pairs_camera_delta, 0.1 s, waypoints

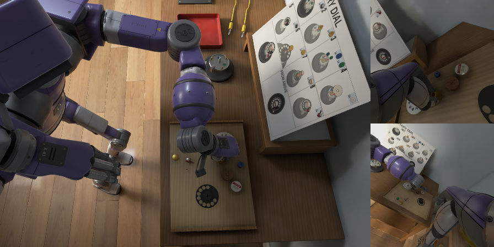R -199 85 536, -2 40 92, 100 5 0, 96, tips 15 -12 123, 21 106 124, 4 106 125, -13 107 122. L 123 114 872, -2 40 92, -98 18 -10, 4, tips 15 -32 124, 16 -58 125, 6 -44 73, -10 -40 64. Base. Camera 1732, 2 -40 -92

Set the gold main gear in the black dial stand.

R: position x=+0 y=+0 z=+0 rotation rx=-0.2 ry=+0.6 rz=+0.4 thumb thumb_x=+0 thumb_y=+0 thumb_z=+0 | L: position x=+1 y=-29 z=-48 grip=-4 thumb thumb_x=+2 thumb_y=-13 thumb_z=-4 index index_x=+2 index_y=+12 index_z=-5 middle middle_x=+0 middle_y=+0 middle_z=-3 ring ring_x=+0 ring_y=+0 ring_z=-3 | base forward=+0 left=+0 turn_left=+0.0
